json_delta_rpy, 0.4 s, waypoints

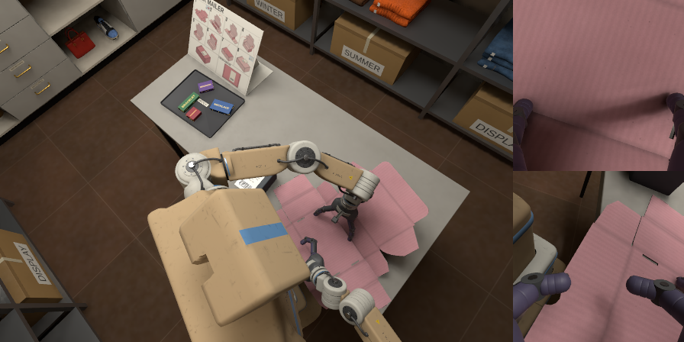R 201 29 45, -6 74 -67, 87 37 34, 48, tips 0 -32 130, 0 32 131. L 367 40 16, -35 -14 -92, -38 93 0, 126, tips 0 75 145, 0 -74 146. Base. Camera 85 -104 1125, 11 40 -91, 88 -46 -9

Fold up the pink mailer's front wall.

{"right": {"position": {"x": -0.5, "y": 2.4, "z": 0.1}, "rotation": {"roll": 0.1, "pitch": 0.5, "yaw": -0.5}, "thumb": {"thumb_x": 0.0, "thumb_y": -0.2, "thumb_z": 0.5}, "index": {"index_x": 0.0, "index_y": -0.1, "index_z": -0.1}}, "left": {"position": {"x": -0.8, "y": 1.0, "z": -9.1}, "rotation": {"roll": 0.1, "pitch": -0.3, "yaw": 0.0}, "thumb": {"thumb_x": 0.0, "thumb_y": -1.6, "thumb_z": 1.3}, "index": {"index_x": 0.0, "index_y": -0.5, "index_z": 0.2}}, "base": {"forward": 0.1, "left": 0.0, "turn_left": 0.0}}
